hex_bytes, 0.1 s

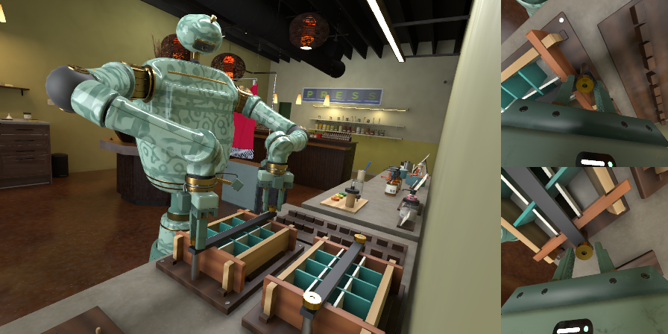R -97 285 559, 0 100 0, 49 0 -87, 38. L 100 284 829, 0 100 0, 99 0 16, 38. Base. Camera 1245, 2 18 98, 100 -10 0

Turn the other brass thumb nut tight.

8018017FB7FE800556A748008008007FE803555A75800800800
